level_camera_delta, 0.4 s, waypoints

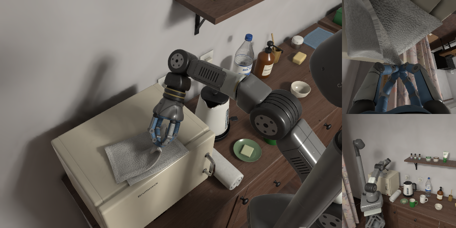R -33 681 487, -29 72 -63, 44 -49 -76, 1, tips 0 -9 120, 7 0 119, 0 5 118, -5 0 117. Camera 1891, 0 75 66, 100 0 0

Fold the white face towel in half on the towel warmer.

R516535517506496497499t500515490i478500483m500481486r519500487
